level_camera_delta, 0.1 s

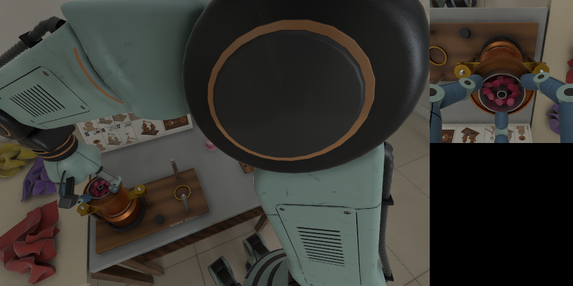R -275 421 206, -1 100 1, -99 -1 15, 51, tips 0 -33 146, 30 17 146, -28 17 146. Base. Camera 627, 0 78 63, 100 0 0

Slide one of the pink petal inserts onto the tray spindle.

R500499500500502500486t500502500i498498499m502498500
